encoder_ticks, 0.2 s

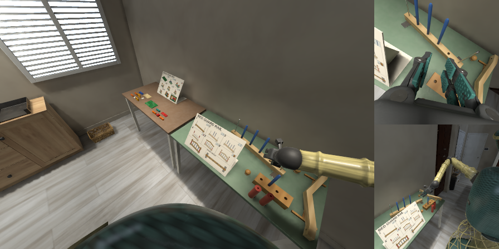R joints 114 59 46 134 -142 -65 -80, 660 -273 282, 63 -9 -77, -15 -99 0, 32. Torso joints 789. Base. Camera 128 28 883, 69 26 -68, 35 -94 0
3342,2714,2568,3571,436,1309,1140,32,789,0,0,2048

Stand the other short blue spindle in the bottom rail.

3335,2782,2533,3609,380,1302,1136,32,789,0,0,2048
